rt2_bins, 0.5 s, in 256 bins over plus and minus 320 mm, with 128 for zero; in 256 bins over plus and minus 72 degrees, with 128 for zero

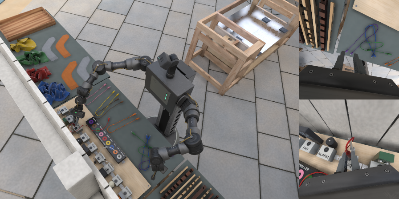R 761 -290 106, 61 38 -70, 53 -85 1, 12. L 465 429 242, -33 -6 -94, 17 -98 0, 27. Base. Camera 923 640 1745, -41 -38 -83, -77 63 9

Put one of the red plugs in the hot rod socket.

0 127 130 123 130 125 128 255 128 128 128 128 128 128 192 128 128 128
